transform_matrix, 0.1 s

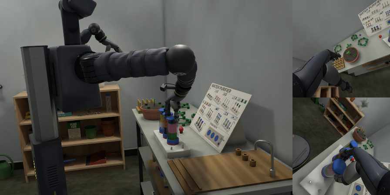R 435 -189 159, 0 0 -100, 12 99 0, 49, tips 14 14 124, 24 78 125, 6 78 125, -10 41 57, -21 41 52. L 403 378 427, 0 0 -100, -98 18 0, 96, tips 15 12 123, 21 -106 124, 4 -106 125, -13 -107 122, -28 -104 102. Base. Camera -261 -1140 502, 50 85 -20, 86 -51 -5
right matrix: -0.993 0.117 -0.001 0.435 0.117 0.993 -0.004 -0.189 0.000 -0.004 -1.000 0.159; gripper: 0.049; thumb: 0.014 0.014 0.124; index: 0.024 0.078 0.125; middle: 0.006 0.078 0.125; ring: -0.010 0.041 0.057; little: -0.021 0.041 0.052
left matrix: -0.178 -0.984 0.000 0.403 -0.984 0.178 0.003 0.378 -0.003 0.000 -1.000 0.427; gripper: 0.096; thumb: 0.015 0.012 0.123; index: 0.021 -0.106 0.124; middle: 0.004 -0.106 0.125; ring: -0.013 -0.107 0.122; little: -0.028 -0.104 0.102
base: 0.000 0.000 0.000

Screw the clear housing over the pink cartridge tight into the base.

right matrix: -0.912 0.410 -0.002 0.435 0.410 0.912 -0.004 -0.189 0.000 -0.004 -1.000 0.158; gripper: 0.034; thumb: 0.017 0.032 0.121; index: 0.023 0.070 0.124; middle: 0.006 0.069 0.123; ring: -0.010 0.042 0.056; little: -0.021 0.041 0.051
left matrix: -0.178 -0.984 0.001 0.403 -0.984 0.178 0.003 0.378 -0.003 0.000 -1.000 0.427
